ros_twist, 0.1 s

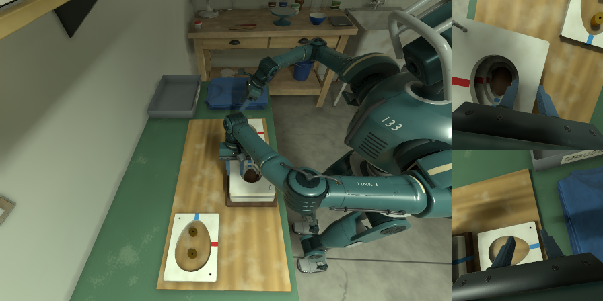R 482 -339 134, 49 1 -87, 1 -100 -1, 52. L 518 11 90, 1 23 -97, 100 2 1, 37. Base. Camera 516 463 749, 4 -64 -76, -100 -2 -4

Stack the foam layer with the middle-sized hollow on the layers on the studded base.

right_twist: {linear: {x: 0.000, y: 0.000, z: 0.000}, angular: {x: 0.00, y: 0.00, z: 0.00}}
right_gripper: {position: 0.052}
left_twist: {linear: {x: 0.000, y: 0.000, z: -0.044}, angular: {x: 0.00, y: 0.00, z: 0.00}}
left_gripper: {position: 0.027}
cmd_vel: {linear: {x: 0.000, y: 0.000}, angular: {z: 0.00}}
